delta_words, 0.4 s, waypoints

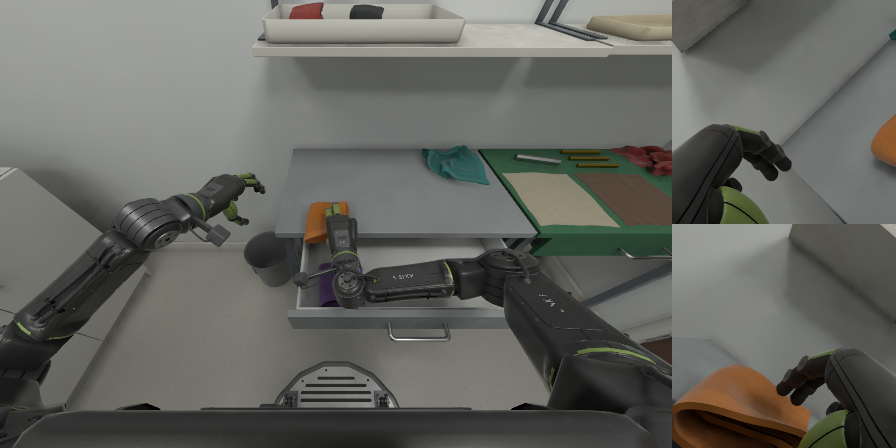R -9 491 408, -8 67 74, -6 -75 66, 67, tips 15 7 125, 24 89 125, 6 89 125, -10 40 66, -21 39 59. L -207 392 391, 17 88 44, -33 47 -81, 70, tips 15 -4 124, 24 -89 125, 7 -89 125, -10 -40 66, -22 -39 59. Base. Head 0 50. Camera 1280, 0 77 64, 100 0 0

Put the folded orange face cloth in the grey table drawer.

R up 5 near 3 close 8t500506500i500496500m500496500r500500500l500501501 L open 1t500500500i500500500m500500500r500500499l501500500 B500500500
